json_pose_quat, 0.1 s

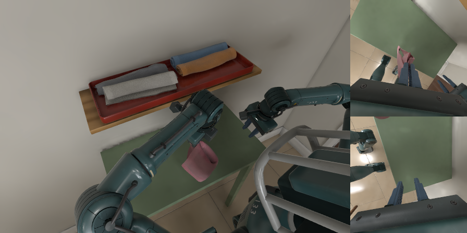R 374 -160 189, 20 5 -98, 98 1 20, 30. L 369 85 295, 22 -10 -97, 33 -93 17, 4. Base. Camera 53 316 836, 60 -29 -75, -44 -90 -1
{"right": {"position": [0.374, -0.160, 0.189], "rotation": [0.056, 0.698, 0.708, 0.089], "gripper": 0.030}, "left": {"position": [0.369, 0.085, 0.295], "rotation": [0.070, 0.977, 0.176, 0.102], "gripper": 0.004}, "base": [0.000, 0.000, 0.000]}

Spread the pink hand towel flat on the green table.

{"right": {"position": [0.373, -0.161, 0.182], "rotation": [0.053, 0.699, 0.708, 0.086]}, "left": {"position": [0.366, 0.091, 0.299], "rotation": [0.071, 0.961, 0.249, 0.098], "gripper": 0.005}}
